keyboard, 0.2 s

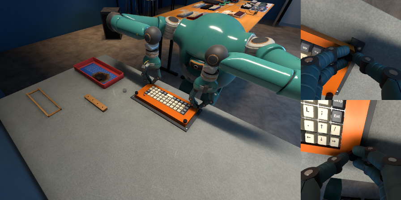R 11 456 621, -1 100 0, -89 -1 45, 5, tips 0 -11 146, 12 10 147, -12 10 147. L 223 457 448, 0 100 0, 95 0 -33, 5, tips 0 11 145, 12 -10 146, -12 -11 147. Base. Camera 501, 1 69 72, 100 -1 0

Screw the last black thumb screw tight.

R> q8 thumb 0 -6 2 index 0 6 1 middle 0 6 1 L> q8 thumb 0 7 2 index 0 -5 1 middle 0 -6 1
